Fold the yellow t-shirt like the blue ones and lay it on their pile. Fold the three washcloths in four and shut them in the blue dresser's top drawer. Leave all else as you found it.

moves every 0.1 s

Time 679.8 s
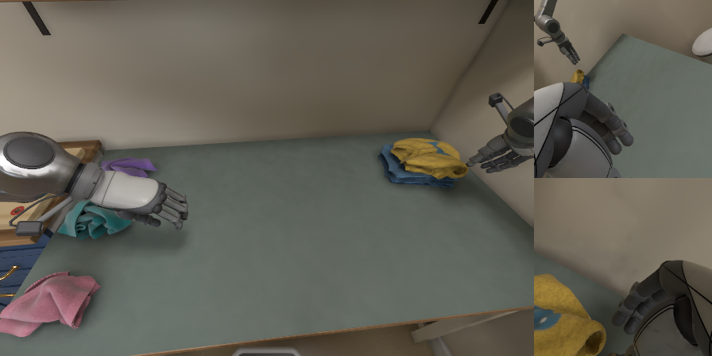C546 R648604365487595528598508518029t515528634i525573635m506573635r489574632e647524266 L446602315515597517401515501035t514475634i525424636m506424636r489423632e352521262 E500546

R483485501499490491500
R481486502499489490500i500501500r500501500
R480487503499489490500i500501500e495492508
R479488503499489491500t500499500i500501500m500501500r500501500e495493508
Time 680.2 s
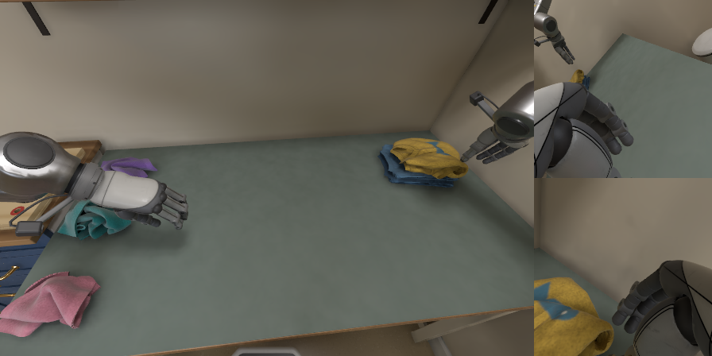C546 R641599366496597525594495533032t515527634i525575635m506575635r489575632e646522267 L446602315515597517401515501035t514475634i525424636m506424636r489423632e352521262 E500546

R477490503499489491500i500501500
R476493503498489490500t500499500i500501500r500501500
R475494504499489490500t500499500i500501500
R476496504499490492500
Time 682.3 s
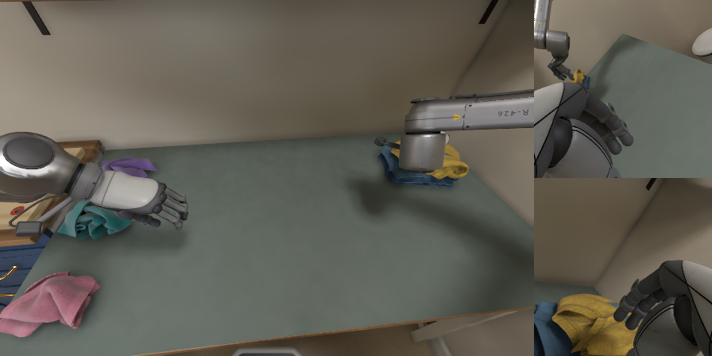C546 R609606374531588536564452560042t514522634i525580635m507580635r489580632e632525294 L446602315515597517401515501035t514475634i525424636m506424636r489423632e352521261 E500546

R495513503503495492500
R498514504503497493500
R500515504502498495500
R503517504
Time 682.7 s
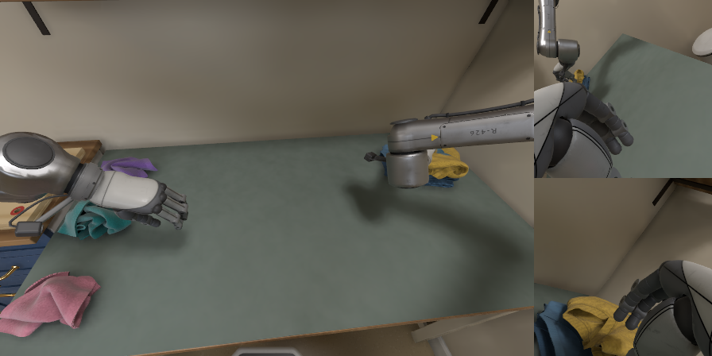C546 R608612377538583541556444561042t514522634i525580635m507580635r489580632e629530300 L446602315515597517401515501035t514475634i525424636m506424636r489423632e352521261 E500546

R506519505
R507516506
R509511508
R511505510
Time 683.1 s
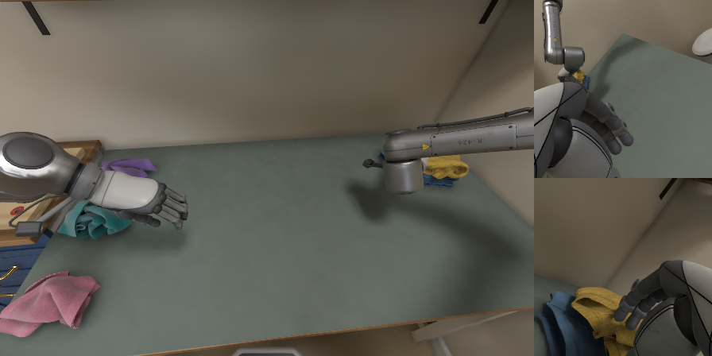C546 R610619379538583541556444561042t514522634i525580635m507580635r489580632e628535302 L446602315515597517401515501035t514475634i525424636m506424636r489423632e352521261 E500546

R512502511
R508500507
R503499502
hold
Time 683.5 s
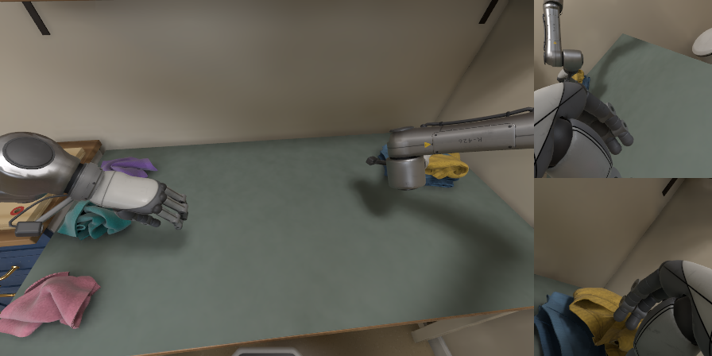C546 R614620383538583541556444561042t514522634i525580635m507580635r489580632e629535302 L446602315515597517401515501035t514475634i525424636m506424636r489423632e352521261 E500546

hold
R501500500t500503500i500497500m500497500r500497500
R502501501501499500500t501508499i500496500m500498500r500494500
R502501501t500502500i500499500m500499500r500498500
R502500501t500503500i500497500m500497500r500497500
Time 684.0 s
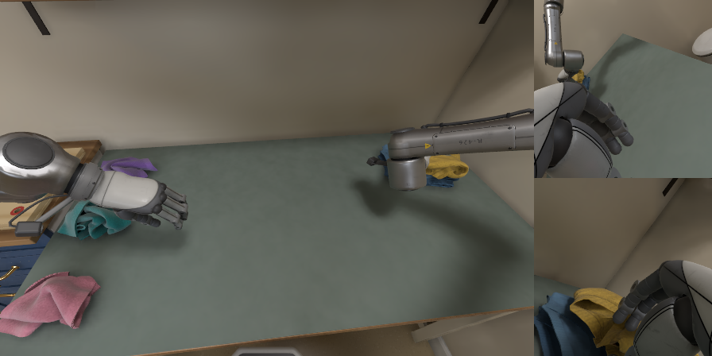C546 R614621384537583542555443561035t515526634i525577635m506578635r489577632e629536301 L446602315515597517401515501035t514475634i525424636m506424636r489423632e352521261 E500546

R502500501t500502501i500495500m500496500r500496500
R501500501m500496500r500494500
R501500501t501504500i500495500m500495500r500495500
R502501501t501505500i500495500m500496500r500495500
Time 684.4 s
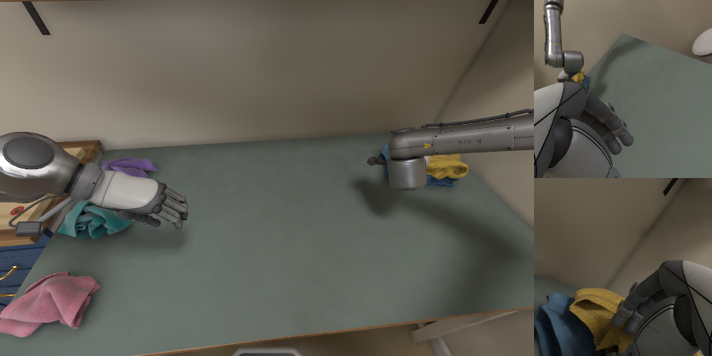C546 R615621385537582542555443561026t515530634i525571635m506572635r489570632e629536302 L446602315515597517401515501035t514475634i525424636m506424636r489423632e352521261 E500546

Ri500495500m500495500r500496500
R501501499t501504500i500495500m500495500r500495500
Rt501504500i500495500m500495500r500496500
R500501499t501504500i500495500m500495500r500495500
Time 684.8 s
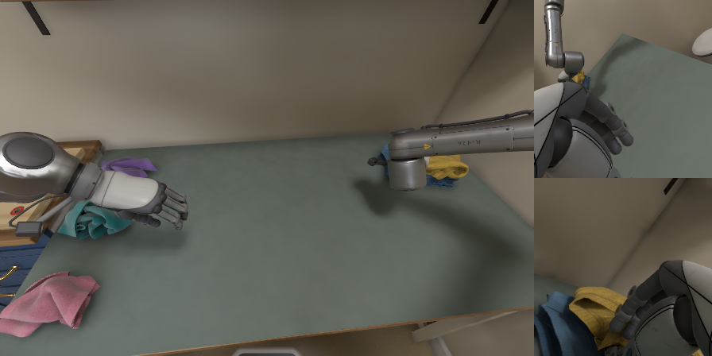C546 R615622385537582542555443561014t516535634i525564636m506566635r489565632e629536302 L446602315515597517401515501035t514475634i525424636m506424636r489423632e352521261 E500546

Rt501504500i500495500m500495500
R500501499t501504500i500497500m500496500
Rt501511497i499493498m500497499r500496500
Rt503525490i498486494m500493497r500494500
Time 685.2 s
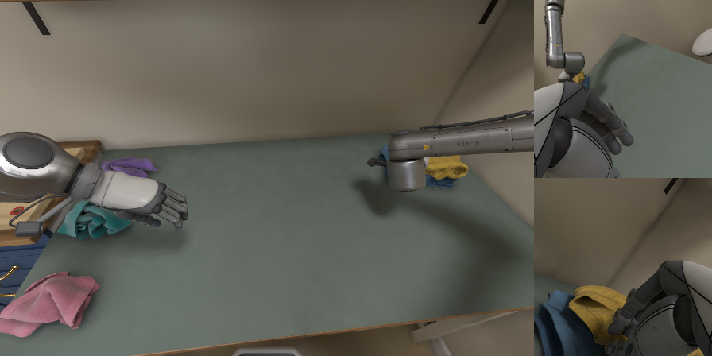C546 R615622385537582542555443561001t517543633i524558635m506561635r489560632e629537302 L446602315515597517401515501035t514475634i525424636m506424636r489423632e352521261 E500546

Rt504535482i496479490m499489495
Rt504532483
Rt504531483r500498499
Rt504531483
Rt504531483i493481491m500491496r500498500
Rt504531483
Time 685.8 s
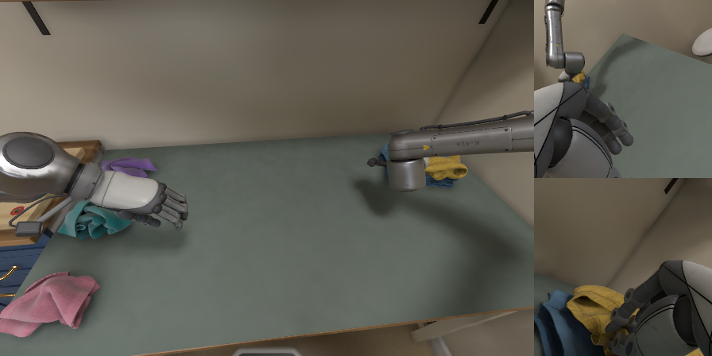C546 R615622385537582542555443561000t518547632i527558635m505558634r489555631e629537302 L446602315515597517401515501035t514475634i525424636m506424636r489423632e352521261 E500546

Rt504531484i493480491
Rt504531483r500499500
Rt504531483i494479490m500490495r500499500
Rt504532483i493479490r500498500
Rt504532483
Rt504532483i494478490
Rt504532482
Rt504532482m500489495
Rt504532482i495477489
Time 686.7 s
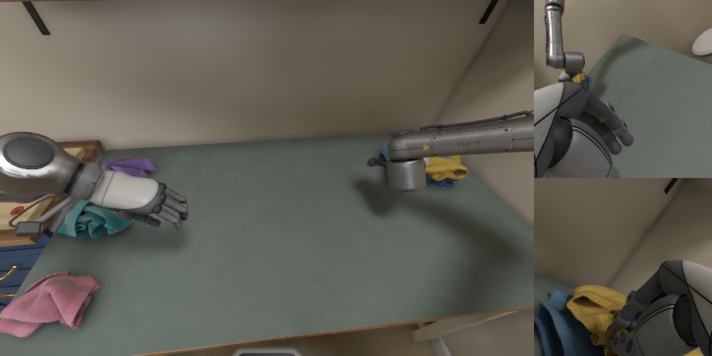C546 R615622385537582542555443561000t518547633i525558636m506558635r489553632e629537302 L446602315515597517401515501035t514475634i525424636m506424636r489423632e352521261 E500546

Rt504532482
Rt504532482
Rt504532482
Rt504532482
Rt504532482
R498498496t504532482
R496496494t504532482
R495495493500501500500t504532482
R494496493t504532482
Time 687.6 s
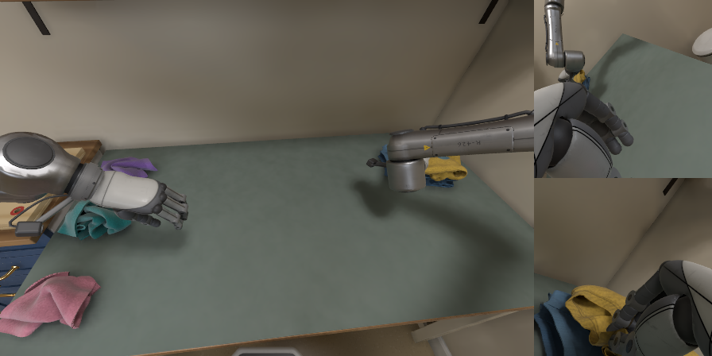C546 R614621383538583542555444561000t518547633i525558636m506558635r489553632e629536302 L446602315515597517401515501035t514475634i525424636m506424636r489423632e352521261 E500546

R494497493t504532482
R494498493t504532482 L500499499
R494500493t504532482
R494501493t504532482
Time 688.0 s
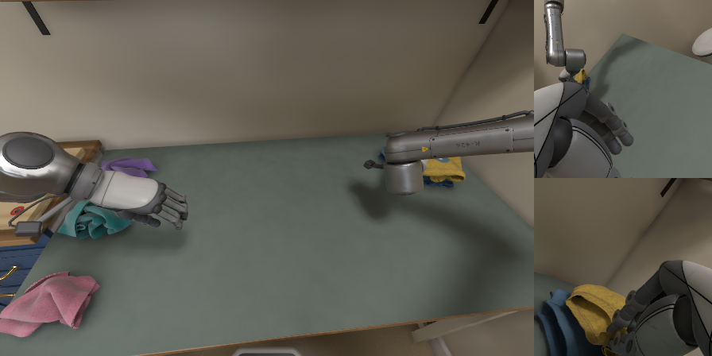C546 R611621380538583542556444561000t518547633i525558636m506558635r489553632e628536302 L446602315515597517401515501035t514475634i525424636m506424636r489423632e352521261 E500546

R494502494t504532482
R494503494t504532482
R496503495t504532482
Rt504532482
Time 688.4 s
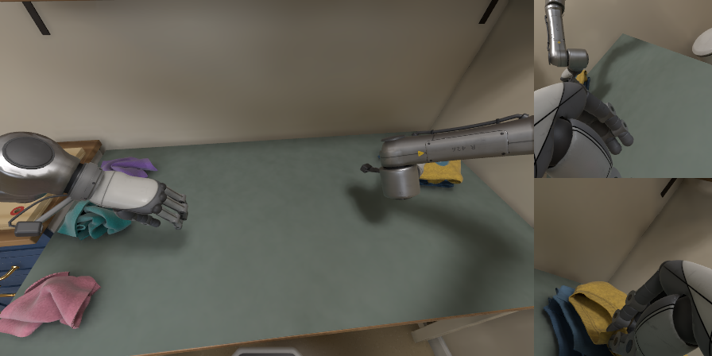C546 R609622378538582542556443561000t518547633i525558636m506558635r489553632e628537303 L446602315515597517401515501035t514475634i525424636m506424636r489423632e352521261 E500546

Rt504532482
Rt504532482
Rt504532482
Rt504532482
Rt504532482
R500498499t503527486i496481491m500492496r500501500
R500496499t501513495i497489495m500496498r500503500
R500495499t499496501i500501499m501503500r500508500
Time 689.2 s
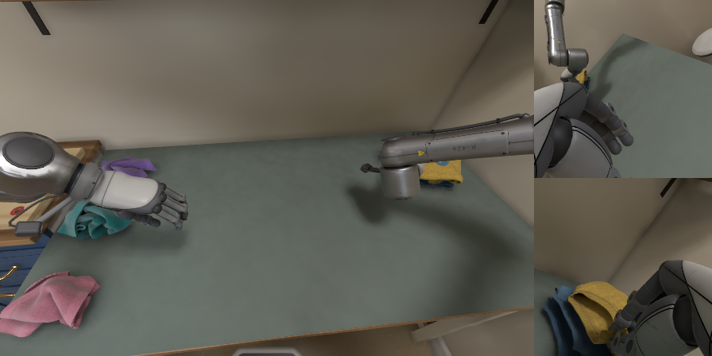C546 R609622378538583542556444561000t518547633i524560636m506558635r489555632e628537303 L446602315515597517401515501035t514475634i525424636m506424636r489423632e352521261 E500546

R500495499t499493502i502501500m501502501r500506500
R500496500t498491502i501502499m501504501r500507500
R500497500t498489501i500507499m500507500r500508500
R500497499t498490500i500509500m500509500r500509500
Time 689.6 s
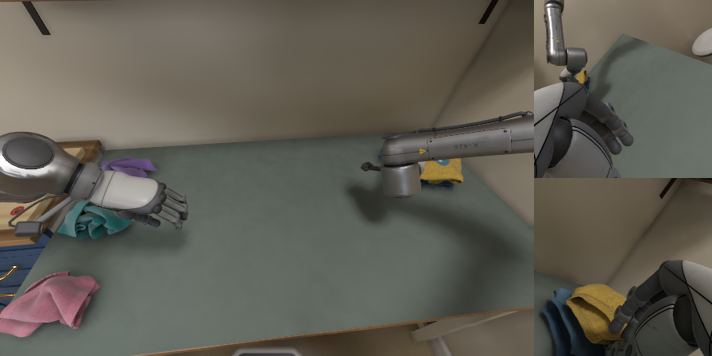C546 R609621378538583542556444561013t516536635i525564635m507565635r489565632e628536302 L446602315515597517401515501035t514475634i525424636m506424636r489423632e352521261 E500546

Rt498490500i500511501m500510500r500510500
Rm500507500r500508500
Ri500504500
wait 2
R499499498t500501500i500499500m500499500r500499500
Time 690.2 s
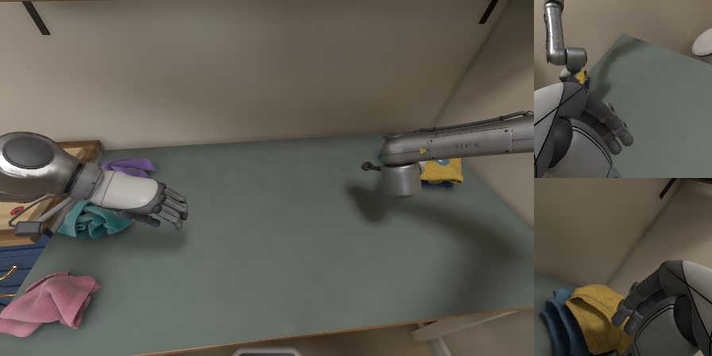C546 R609620378538583542556444561030t515528635i525574636m507573635r489574632e628536302 L446602315515597517401515501035t514475634i525424636m506424636r489423632e352521261 E500546

R492496491500500499500t500499500i500501500m500501500r500501500
R486492484499500500500
R488488483497502503500
R495484487496505506500
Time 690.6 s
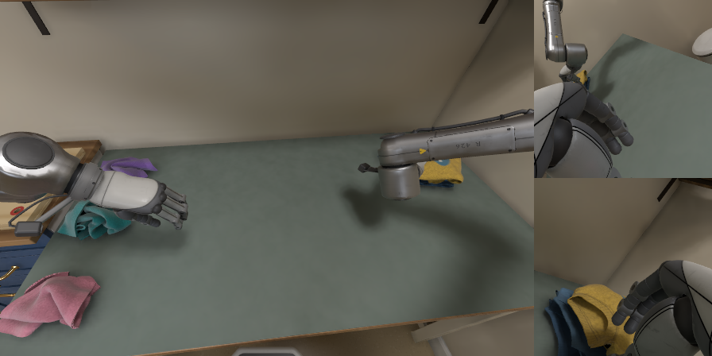C546 R605618373537584540557445561031t515527635i525574636m507574635r489575632e628534302 L446602315515597517401515501035t514475634i525424636m506424636r489423632e352521261 E500546

R500480491495506508500e504483491
R502477493494506510500
R503475494493507510500
R504475494493507510500
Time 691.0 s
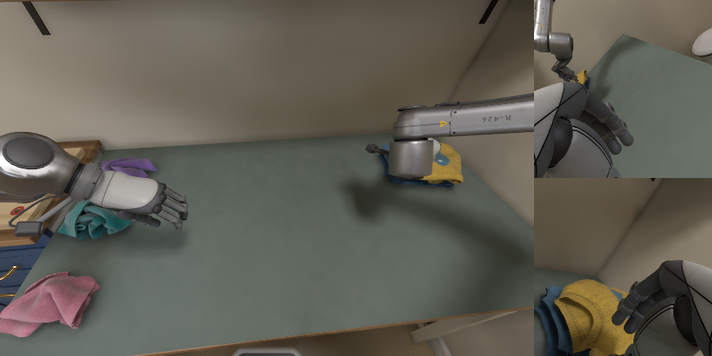C546 R605609370529591530569459559032t515527635i525574636m507574635r489575632e631526296 L446602315515597517401515501035t514475634i525424636m506424636r489423632e352521261 E500546

R505477495494506511500
R507479494495506512500
R508480494496506512500
R510480494496506512500
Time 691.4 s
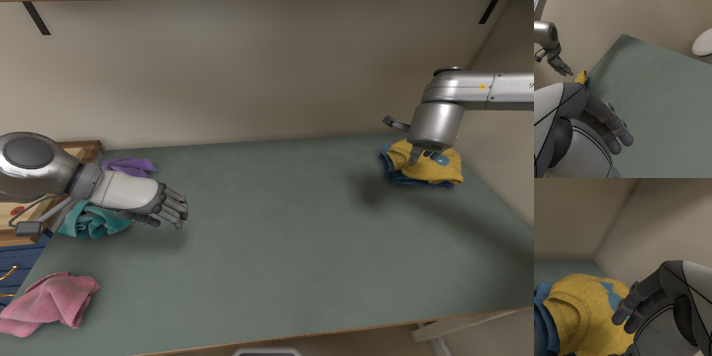C546 R607600367515597521580476555032t515527635i525574636m507574635r489575632e636521288 L446602315515597517401515501035t514475634i525424636m506424636r489423632e352521261 E500546

R512480494496506512500
R514481494497505512500
R516481494497505512500
R516483494496505511500
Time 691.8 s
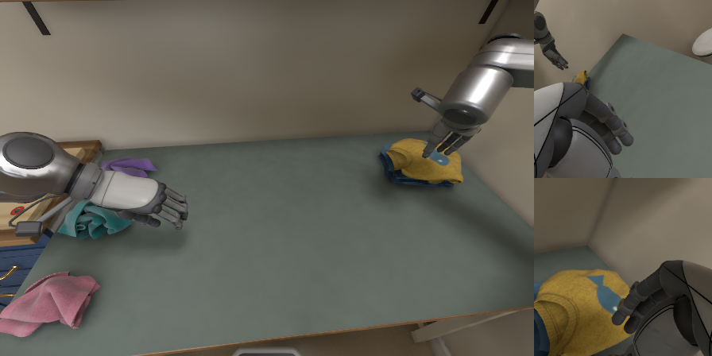C546 R612592365499599515587493549032t515527635i525574636m507574635r489575632e640519278 L446602315515597517401515501035t514475634i525424636m506424636r489423632e352521261 E500546

R510489496498503507500
hold
hold
hold
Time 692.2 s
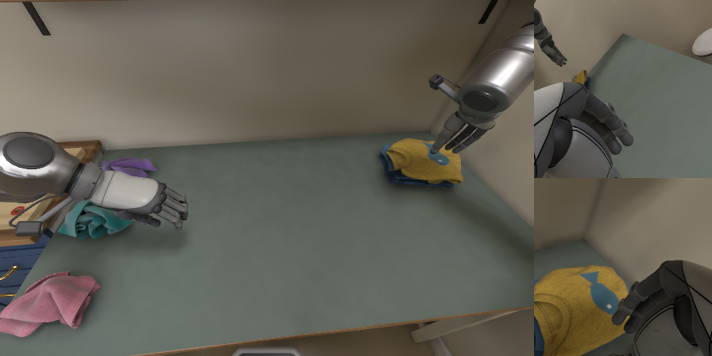C546 R614590364493599513588500547032t515527635i525574636m507574635r489575632e642519275 L446602315515597517401515501035t514475634i525424636m506424636r489423632e352521262 E500546

B498503500
B494510500
B488520500
B482531500
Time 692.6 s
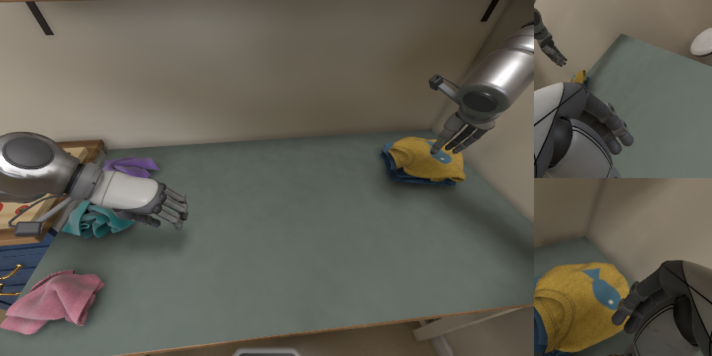C546 R613591364493599513588500547032t515527635i525574636m507574635r489575632e640518274 L445602314514597517401515501035t514475634i525424636m506424636r489423632e351521260 E500546

B476540500
B471547499
B468552499
B467555499
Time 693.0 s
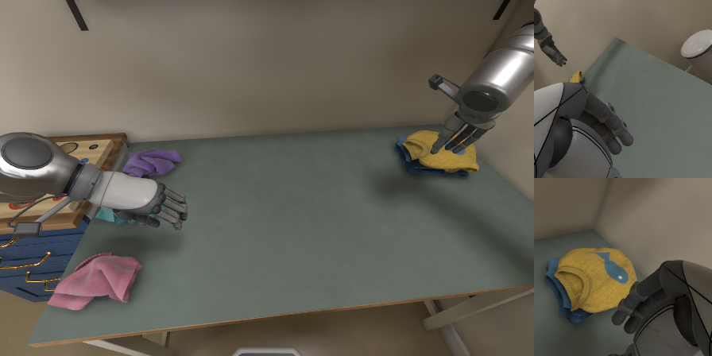C546 R614590364493599513588500547032t515527635i525574636m507574635r489575632e642518275 L446602314515597517401515501035t514475634i525424636m506424636r489423632e352521261 E500546

B467556500
B468554500
B470551499
B474545499
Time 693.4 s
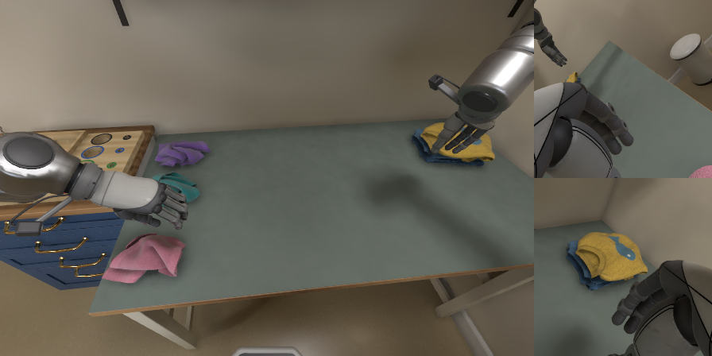C546 R614590364494599513588499547032t515527635i525574636m507574635r489575632e642519275 L446602315515597517401515501035t514475634i525424636m506424636r489423632e353521262 E500546

B478537500
B484527500
B489517500
hold
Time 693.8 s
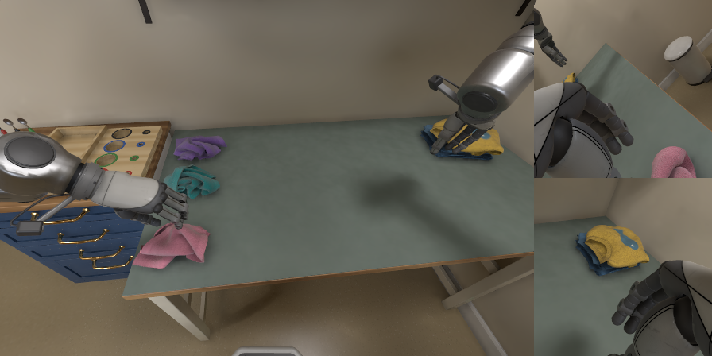C546 R615589365494599513588499547032t515527635i525574636m507574635r489575632e643519276 L447602315515597517401516501035t514475634i525424636m506424636r489423632e354521263 E500546

hold
hold
hold
hold
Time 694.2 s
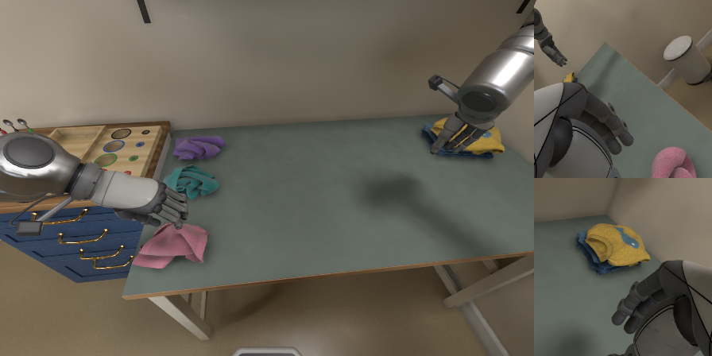C546 R614590364493599513588500547032t515527635i525574636m507574635r489575632e641519275 L446602315515597517401515501035t514475634i525424636m506424636r489423632e352521261 E500546

hold
hold
hold
hold
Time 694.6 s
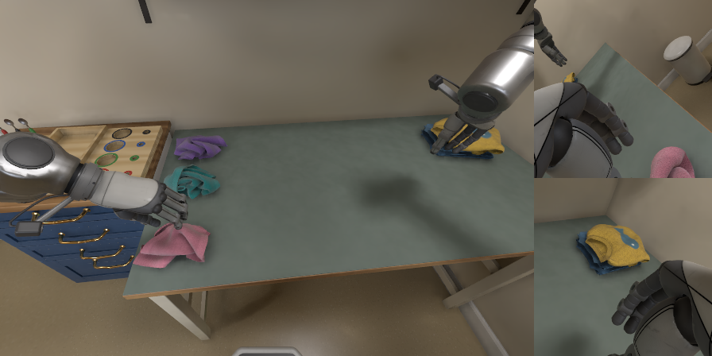C546 R614590364494599513588500547032t515527635i525574636m507574635r489575632e642519275 L446602315515597517401515501035t514475634i525424636m506424636r489423632e352521261 E500546

R500497499 L500497499
R500490499e499492502 L500491499e500492502
R500482498e499483502 L500483498e500483502
R500476498e499478502 L500476498e500477502
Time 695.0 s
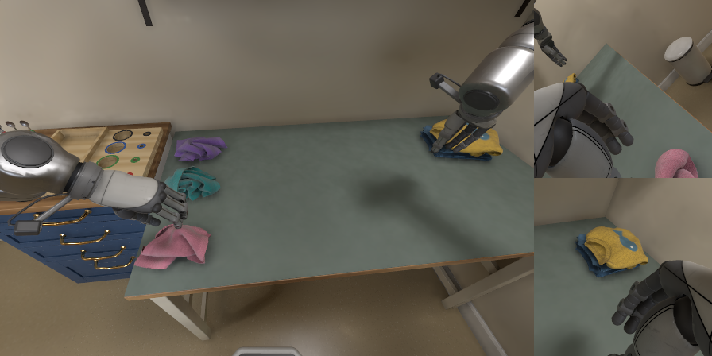C546 R614589364494599513588500547032t515527635i525574636m507574635r489575632e642518274 L446602315515597517401515501035t514475634i525424636m506424636r489423632e352521261 E500546

R500472499e499477501 L500472499e500476500
R500474499e499479502 L500474499e500478501
R500477499e499479502 L500477499e500479502
R500479499e499479502 L500479499e501479502
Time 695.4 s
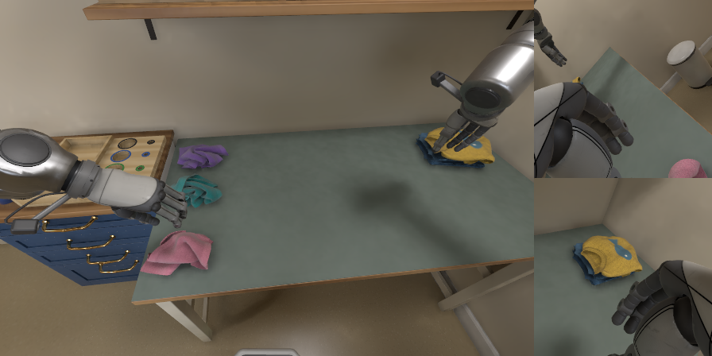C546 R614588364494599513588500547032t515527635i525574636m507574635r489575632e642518274 L446601315515597517401515501035t514475634i525424636m506424636r489423632e352521261 E500546

R499480499e499481502 L500480499e501480502
R499481498e499482502 L500480499e500481502
R500480499e499481502 L499480499e500481502
R500483499e499482503 L499484499e500482504
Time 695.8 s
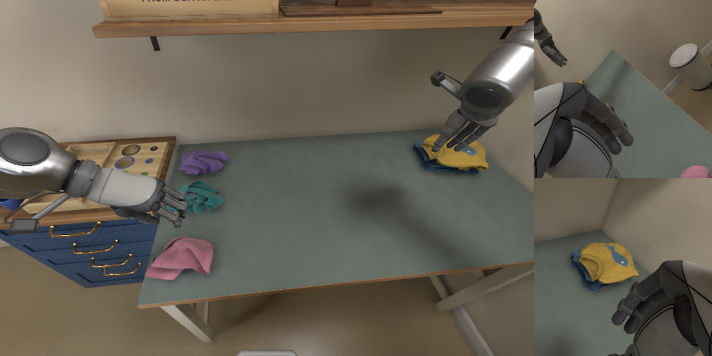C546 R614588364494599513588500547032t515527635i525574636m507574635r489575632e642518274 L446600315515597517401515501035t514475634i525424636m506424636r489423632e352521260 E500546

R500491499e499487504 L500491499e501487506
hold
hold
hold
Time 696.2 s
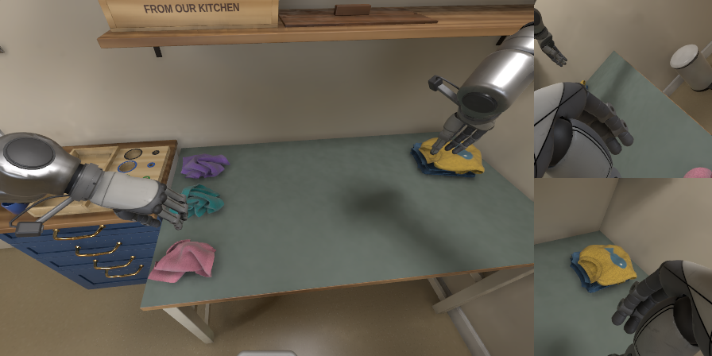C546 R614590364494599513588500547032t515527635i525574636m507574635r489575632e642519275 L446602315515597517401515501035t514475634i525424636m506424636r489423632e352521261 E500546

hold
hold
B494500500
B480500500
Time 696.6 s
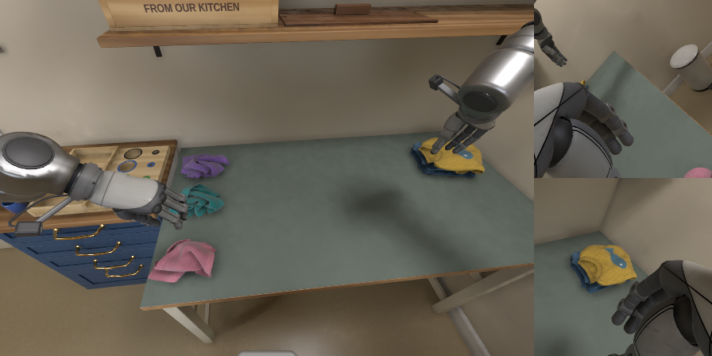C546 R614590364494599513588500547032t515527635i525574636m507574635r489575632e642518274 L446602314515597517401515501035t514475634i525424636m506424636r489423632e352521261 E500546

B464500501
B453500501
B450500501
B455500500
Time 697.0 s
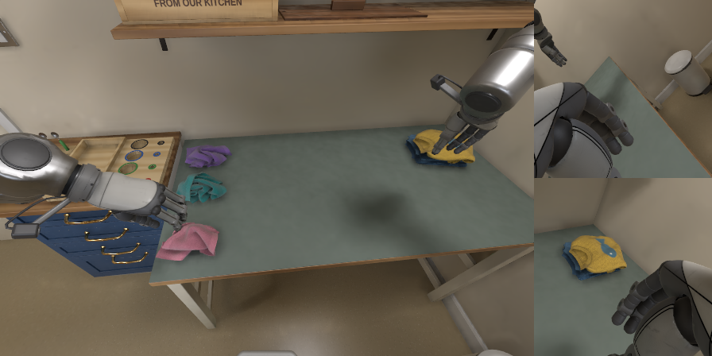C546 R614589363494599514588499547032t515527635i525574636m507574635r489575632e642518274 L446602314515597518401515501035t514475634i525424636m506424636r489423632e352521261 E500546

B466500500
B483500500
hold
hold
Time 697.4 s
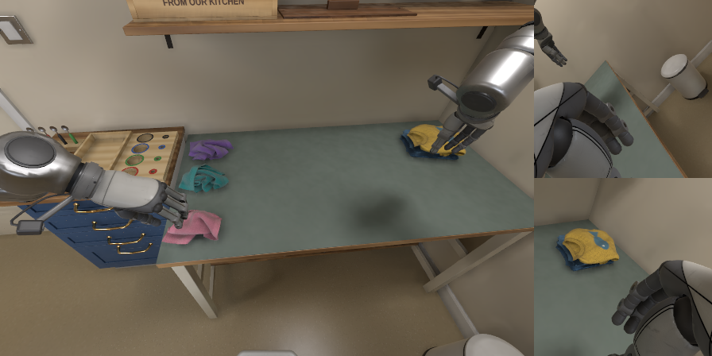C546 R614590365494599513588500547032t515527635i525574636m507574635r489575632e641519277 L446602316515597517401515501035t514475634i525424636m506424636r489423632e352521263 E500546

hold
hold
hold
hold
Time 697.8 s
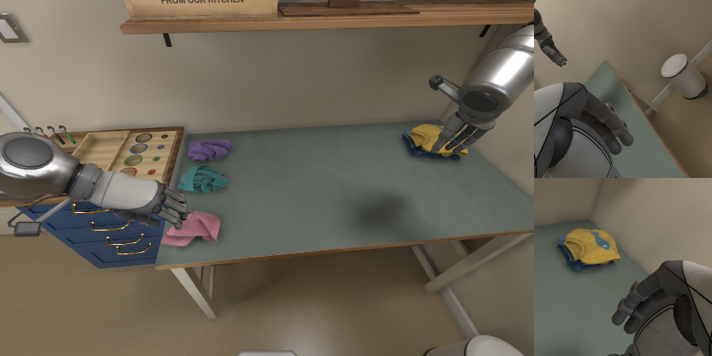C546 R614590364494599513588500547032t515527635i525574636m507574635r489575632e642518275 L446602314515597517401515501035t514475634i525424636m506424636r489423632e352521261 E500546

hold
hold
L491506507499494499500
L483512512497489497500
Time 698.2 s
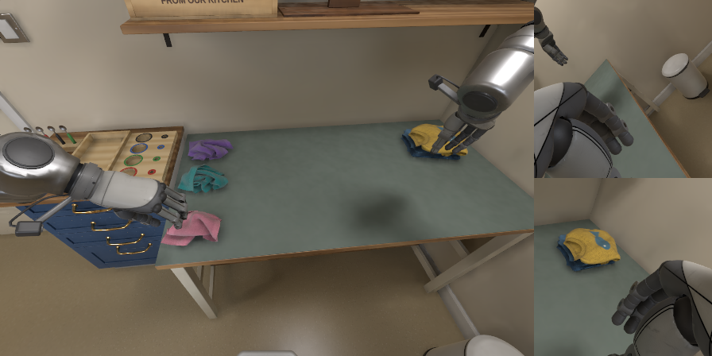C546 R614590364493599513588500547032t515527635i525574636m507574635r489575632e641518274 L445603316515597517401516497035t514475634i525424636m506424636r489423632e352522260 E500546

L479515513497487496500
L480515513497486496500
L481516514497486497500
L482517513497486497500
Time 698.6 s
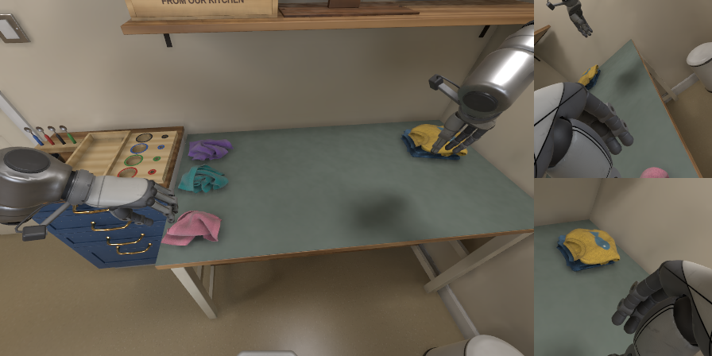C546 R614590364494599513588500547032t515527635i525574636m507574635r489575632e642518275 L437610322517597515405520477035t514475634i525424636m506424636r489423632e350525258 E500546

L483517512497486496500
L484518509497486496500
L485518507497487497500
L486518506498487497500
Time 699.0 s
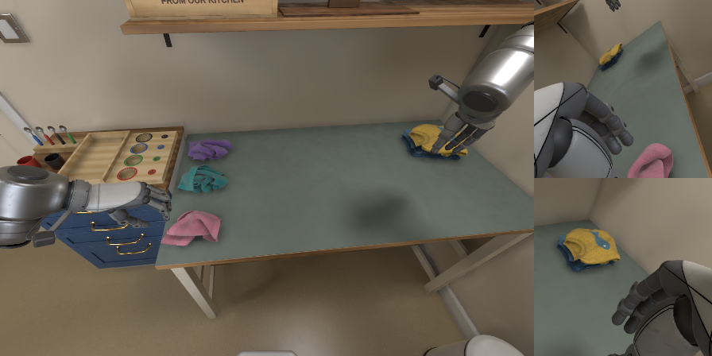C546 R614590364494599513588500547032t515527635i525574636m507574635r489575632e642518275 L430618327520597513413524457035t514475634i525424636m506424636r489423632e349530256 E500546

L488518505499487498500
L490518503499487499500
L492516501499488500500
L493516500500489500500
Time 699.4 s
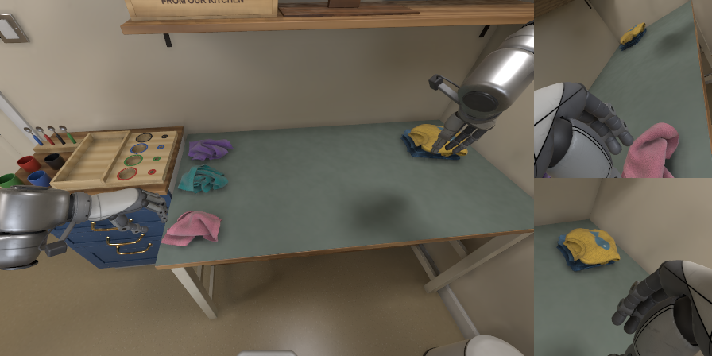C546 R614590364493599513588500547032t515527635i525574636m507574635r489575632e642518275 L425625329520597514421524443035t514475634i525424636m506424636r489423632e347538252 E500546

L493516501501489500500
L492518501501488500500
L492521501501486500500
L492523501501485500500
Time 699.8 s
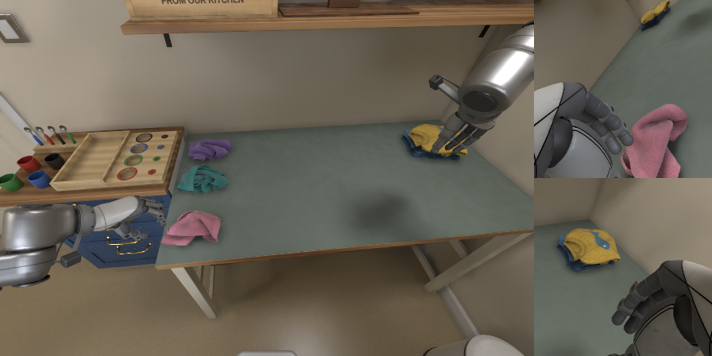C546 R614590364493599513588500547032t515527635i525574636m507574635r489575632e642518275 L421634330517597517434524429035t514475634i525424636m506424636r489423632e345552245 E500546

L492524500501485500500
L494525500500486501500
L495524500500486501500
R500499499 L497515500501491500500
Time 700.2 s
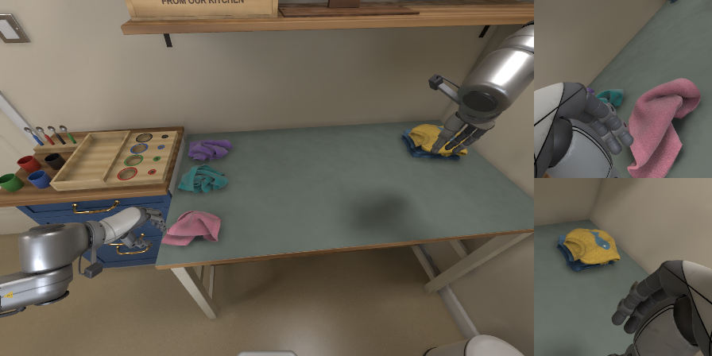C546 R614590364494599513588500547032t515527635i525574636m507574635r489575632e642518275 L418645331513597520451524416035t514475634i525424636m506424636r489423632e345568239 E500546

L499506499
hold
hold
R490502494500508500500 L499498498
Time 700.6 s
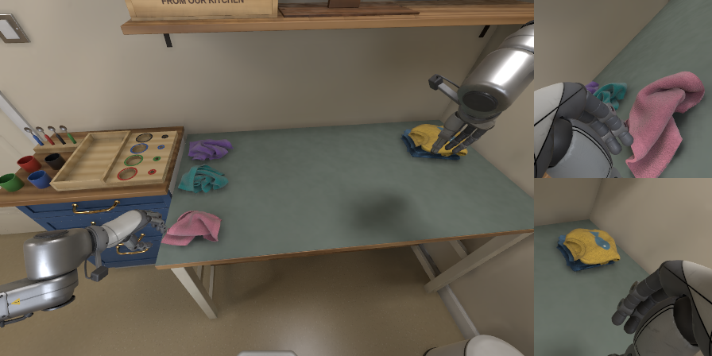C546 R614590364494599513588500547032t515527635i525574636m507574635r489575632e642518275 L418646331512597522453525415035t514475634i525424636m506424636r489423632e346572238 E500546

R480504490500516500500m500501500 L498497498499501501500t500503500i500497500m500497500r500497500
R474505489500519500500 L497498498499502501500
R473505490500519500500i500501500 L497498499
R473506489500520500500t500499500r500501500 L497498498499502500500
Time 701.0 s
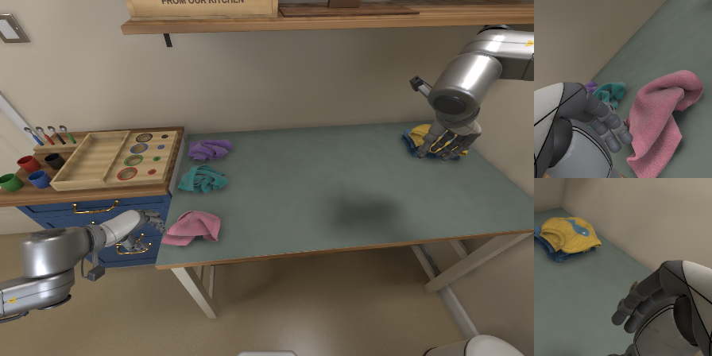C546 R605592360497599515597500523032t515527635i525575636m507575635r489575632e637519284 L417646330512597521452524416040t514477634i525421636m506421636r489420632e346569238 E500546

R474506489500520500500 L497498498
R474507489499520500500t500498500i500501500m500501500r500502500 L497498498500502501500
R473507490499520500500t500499500r500501500 L498498498
R472506491499520500500t500498500i500502500m500502500r500501500e475502530 L498498498499501500500
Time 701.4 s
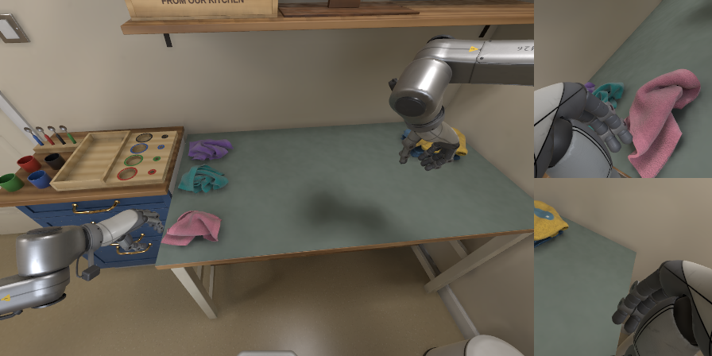C546 R594595356501599515600500494035t514525635i525576636m507576635r489577632e629521297 L416645330511597520449523417041t514478634i525421636m506421636r489420632e345566239 E500546

R472506492500519500500t500499500i500501500m500501500e472495528 L497498498499502500500
R473507492500519500500t500498500i500501500m500502500r500501500e469490526 L497498498499502501500
R473507493499519500500t500499500m500501500e467490525 L498498498
R473507494499519501500t500498500i500502500m500501500r500502500e467491523 L498498498499501500500
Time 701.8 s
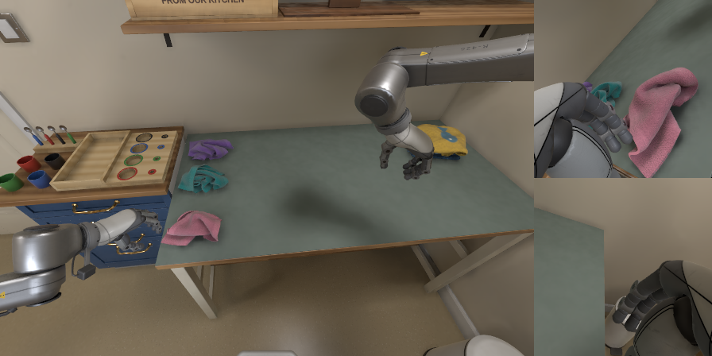C546 R582598353506599514594499466038t514524635i525577636m507578635r489578632e617517308 L415645329511598518447521418041t514478634i525421636m506421636r489420632e345563239 E500546

R473507494500519501500t500499500i500501500r500501500e470496521 L498498498499502500500
R473507494500520500500t500498500i500502500m500502500r500502500e472501520 L498498498500502501500
R474507495500519500500t500499500i499500500m500501500r500501500e472502518 L498499498500502501500
R473508497499519501500i500501500m500501500e475504516 L498499498
